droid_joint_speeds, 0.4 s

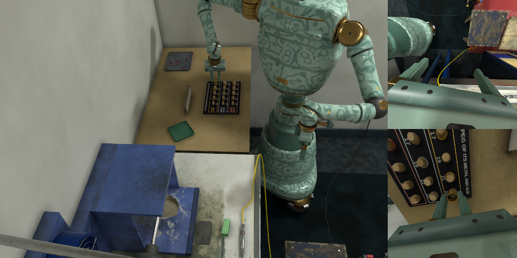R joints 91 97 -143 134 -153 62 1, 171 -393 51, 1 0 -100, 58 -81 1, 26. L joints 38 43 -40 109 106 -134 26, 414 263 139, 0 0 -100, 93 37 0, 110. Torso joints 431. Base. Camera 1426 641 1358, -49 -49 -72, -63 77 -10

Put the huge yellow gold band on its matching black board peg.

[-0.05, -0.20, -0.11, -0.13, -0.05, -0.21, 0.27, 1.00, 0.00, 0.00, 0.00, 0.00, 0.00, 0.00, 0.00, 0.00, 0.000, 0.000, 0.000, 0.000]
